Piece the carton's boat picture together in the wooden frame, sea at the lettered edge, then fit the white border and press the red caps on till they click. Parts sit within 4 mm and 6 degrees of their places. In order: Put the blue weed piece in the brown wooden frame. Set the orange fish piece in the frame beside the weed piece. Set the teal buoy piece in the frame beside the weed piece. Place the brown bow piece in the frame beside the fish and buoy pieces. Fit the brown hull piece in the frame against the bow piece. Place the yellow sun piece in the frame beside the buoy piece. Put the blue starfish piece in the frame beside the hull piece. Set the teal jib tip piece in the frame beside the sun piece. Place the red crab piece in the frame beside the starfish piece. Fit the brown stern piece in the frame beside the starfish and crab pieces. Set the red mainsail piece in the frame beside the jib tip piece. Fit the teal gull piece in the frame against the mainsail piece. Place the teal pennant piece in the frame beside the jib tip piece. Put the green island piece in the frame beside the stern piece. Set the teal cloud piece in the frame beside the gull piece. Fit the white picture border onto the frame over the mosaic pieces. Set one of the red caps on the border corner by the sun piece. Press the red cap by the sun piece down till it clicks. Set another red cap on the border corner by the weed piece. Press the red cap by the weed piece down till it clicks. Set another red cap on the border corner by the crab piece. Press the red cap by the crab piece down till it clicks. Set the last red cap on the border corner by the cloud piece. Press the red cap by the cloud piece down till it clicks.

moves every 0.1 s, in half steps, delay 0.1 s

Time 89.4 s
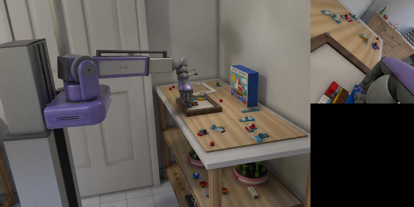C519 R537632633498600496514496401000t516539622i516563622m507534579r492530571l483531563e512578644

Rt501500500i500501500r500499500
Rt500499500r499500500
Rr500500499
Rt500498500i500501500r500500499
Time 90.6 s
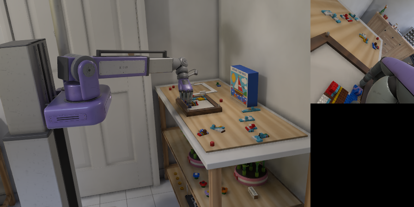C519 R537632633497600496514496401018t515520621i515572622m507536584r491531577l482531568e512578644

Rt500503501i500498501r500500501l500501502
Rt500504501i500498501l500501502
Rt500505500i500498500m499500501
Rt500505500
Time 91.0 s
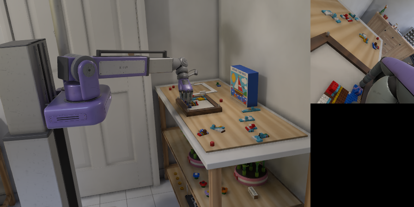C519 R537632633497600496514496401015t515523622i515570623m506536586r491531578l482532570e512578644

Rm500500501
hold
Rt500503500
R500496498
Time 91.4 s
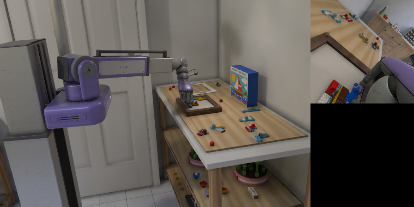C519 R537632633497600496514496401013t515525622i515569623m506536587r491531578l482532570e512578644

R500486498
R501472494
R507458469500494500500t500500499
R518452439502488498500t500499500
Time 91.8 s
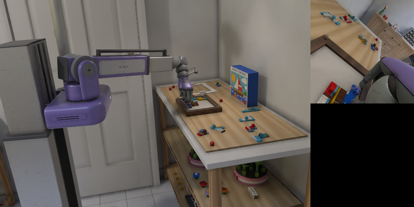C519 R537629632497600496515496401010t515527622i515569623m507536587r491531578l482532570e512576644

R529462406502482498500t500499500
R535480387502478498500
R540494375502474498500
R540498373502472498500
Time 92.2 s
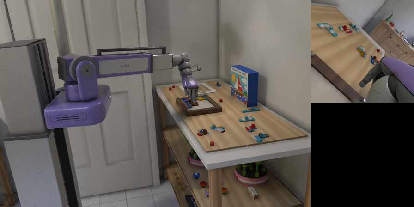C519 R544623611499600498529498404011t515526622i515569623m507536587r491531578l482532570e512570623

R540498371502472498500
R540498373502474498500
R540500373500474498500
R540504373500474498500
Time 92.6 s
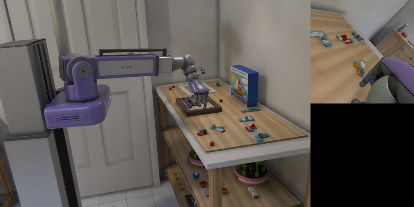C519 R552623586499600499546500411011t515526622i515569623m507536587r491531578l482532570e513569598

R535516387500476498500
R529528402502480498500
R518534437500488498500
R509532469500494498500
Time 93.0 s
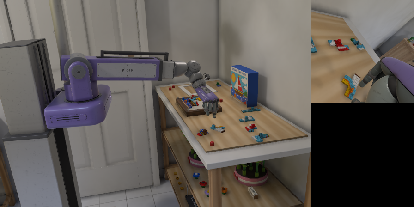C519 R557626568499600500557501418011t515526622i515569623m507536587r491531578l482532570e514571583

R503520490
hold
hold
hold
R500516502t500504500i500498500
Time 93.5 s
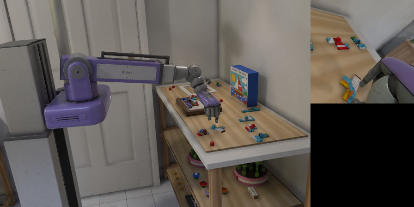C519 R558630566500600500559500419011t515526622i515569623m507536587r491531578l482532570e515575580

R502530502t500505500i500497500
R502534502t500505500i500497500
R500524500t500505500i501496500
R498512498t500504500i501495499
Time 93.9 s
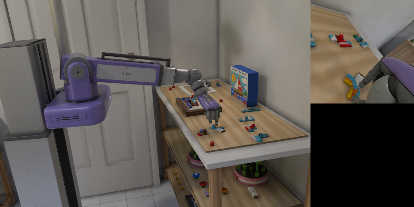C519 R558635566500600500559500419005t515531622i515566623m507536587r491531578l482532570e515580580

R498506498t500504500i501495499
Rt500504500i500498500
Rt500504500i500503501
Rt500502500i500502501
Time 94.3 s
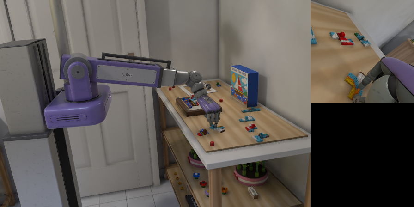C519 R558637566500600500559500419000t515536622i516562622m507536587r491531578l482532570e515580580

Rt500499500i500498500
Ri500495499
hold
Ri500499500
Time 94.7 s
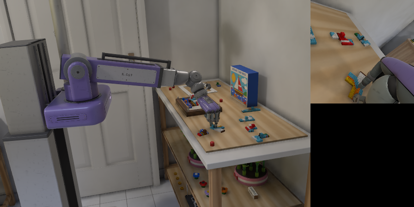C519 R558636566500600500559500419000t515535622i516561622m507536587r491531578l482532570e515580580

Rt500507498i500498500m500499499r500500498l501500500
Rm500498496r500499496l501500497
Ri501496499m500498496l501499496
Rt501504499i501495499m500498496r500499496
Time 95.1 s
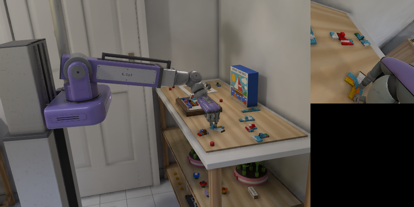C519 R558636566500600500559500419000t515537622i516561622m507535586r491531577l482532569e515580580

Rm500499496r500499496l501500497
Rr500499496l501500498
R500500498m500500497r500499496
hold
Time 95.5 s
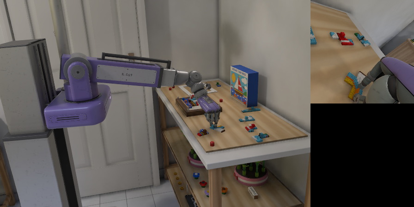C519 R558637566500600500559500419000t515537622i516561622m507534580r492530572l483531564e515580580

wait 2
R500486498
R500470502
R496446518500504498500
R494434540500506500500
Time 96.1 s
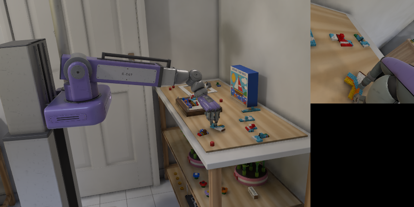C519 R558633567500600500558500419000t515537622i516560622m507534579r492529572l483531563e515576581

R491442573500512500500
R490460604500516500500
R487480621500518500500
R486494625500520500500
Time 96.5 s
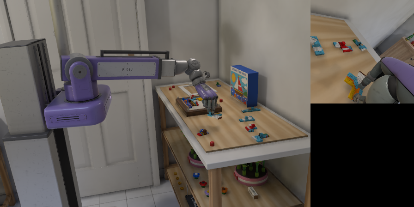C519 R557623583501600500551499414000t515537622i516560622m507534579r492529572l483531563e516569598

R486500627500520500500
R486500627502520500500
R486500625502520502500
R486500625502520502500
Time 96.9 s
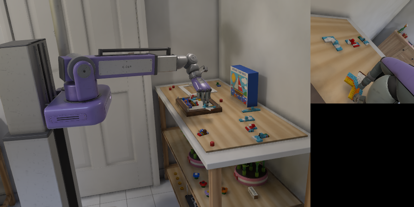C519 R555623605501600499541499409000t515537622i516560622m507534579r492529572l483531563e518570616

R488500627502520500500
R486500627502518500500
R486500625502518500500
R486502625502518502500
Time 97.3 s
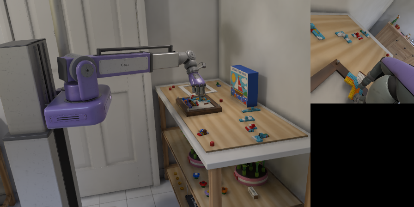C519 R552623633501600499527499404000t515537622i516560622m507534579r492529572l483531563e522570646

R487512613502518502500
R489520595502516500500
R492526562502510500500
R497526530
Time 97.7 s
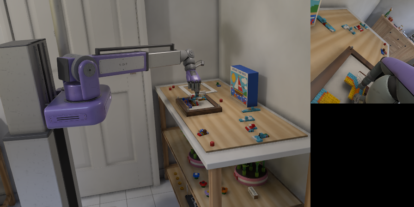C519 R550626654501600500515499401000t515537622i516560622m507534579r492529572l483531563e524573664

R497516508
R498506500500500500500
hold
hold
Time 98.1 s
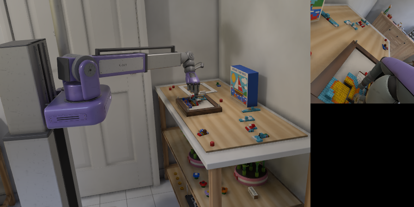C519 R550629657500600500514500401000t515537622i516560622m507534579r492529572l483531563e524575665

hold
R500500498502500500500
R498502498504500500500
R498506498
R498508498502500498500
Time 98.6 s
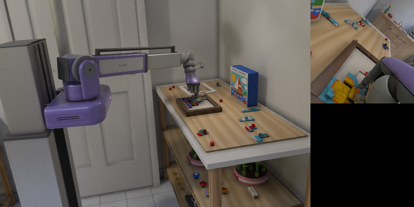C519 R550630657500600501514501401000t515537622i516560622m507534579r492529572l483531563e524576665

R500510498
R498508498
R496504500
R494500503
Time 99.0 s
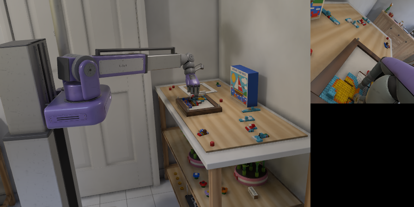C519 R550632656501600502514501401000t515537622i516560622m507534579r492529572l483531563e524577665

hold
hold
hold
Rt501503499i500497499
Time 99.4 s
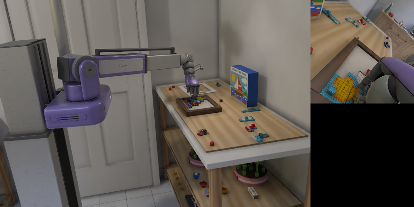C519 R549632657501600502514501401000t515537622i516560622m507534579r492529572l483531563e524577665

Rt500501500i500499500r500500499
Rt500499500i500501500r500500499
Rr499500500
Rt500499500i500501500r499500500
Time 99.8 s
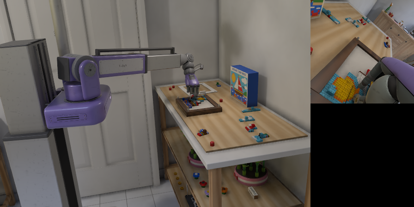C519 R549632657501600502514501401000t515536622i516562622m507534579r492529572l483531563e524577665

Rt500499500r500500499
Rt500497500i500503501r500500499
Rt500492500i499506501m500501502r500500501l500500502
Rt500491500i499507501m500501505r500501503l500500504
